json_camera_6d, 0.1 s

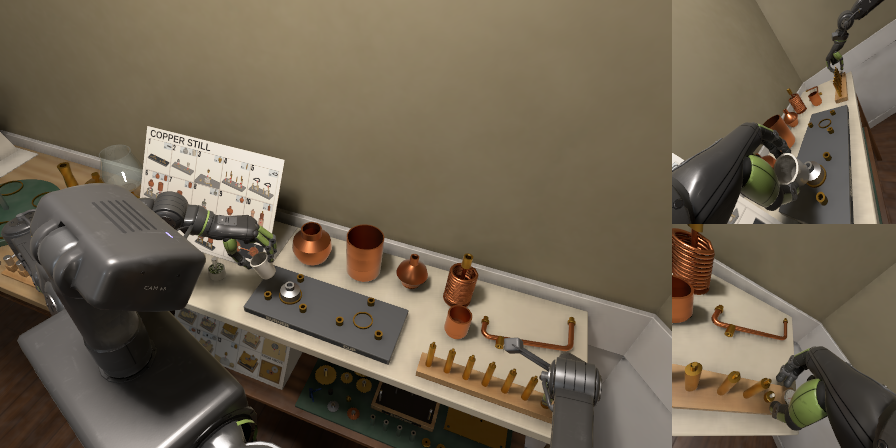R 420 326 894, 0 74 67, 68 -49 55, 27, tips 15 25 124, 24 68 125, 7 68 125, -10 40 66, -21 39 60. L -175 81 1048, 37 72 59, -92 39 10, 38, tips 15 -19 124, 24 -72 126, 6 -73 125, -10 -42 56, -22 -42 51. Base. Camera 909, 1 -74 -67
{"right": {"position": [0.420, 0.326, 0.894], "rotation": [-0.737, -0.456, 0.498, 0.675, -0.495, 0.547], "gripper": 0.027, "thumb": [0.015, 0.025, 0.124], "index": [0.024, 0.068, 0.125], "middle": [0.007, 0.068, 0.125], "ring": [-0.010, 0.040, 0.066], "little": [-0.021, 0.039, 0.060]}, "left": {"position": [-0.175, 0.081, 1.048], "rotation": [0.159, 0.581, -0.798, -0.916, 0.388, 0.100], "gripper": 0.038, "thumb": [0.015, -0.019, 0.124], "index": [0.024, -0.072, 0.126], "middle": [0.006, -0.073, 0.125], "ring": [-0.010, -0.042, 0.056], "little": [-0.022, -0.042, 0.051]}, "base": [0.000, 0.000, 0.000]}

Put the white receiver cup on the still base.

{"right": {"position": [0.420, 0.326, 0.894], "rotation": [-0.737, -0.457, 0.497, 0.675, -0.496, 0.546], "gripper": 0.027, "thumb": [0.015, 0.025, 0.124], "index": [0.024, 0.068, 0.125], "middle": [0.007, 0.067, 0.125], "ring": [-0.011, 0.040, 0.067], "little": [-0.021, 0.039, 0.060]}, "left": {"position": [-0.162, 0.086, 1.039], "rotation": [0.160, 0.568, -0.807, -0.917, 0.387, 0.091], "gripper": 0.023, "thumb": [0.016, -0.031, 0.122], "index": [0.023, -0.066, 0.125], "middle": [0.006, -0.066, 0.123], "ring": [-0.010, -0.042, 0.056], "little": [-0.021, -0.041, 0.051]}, "base": [0.000, 0.000, 0.000]}
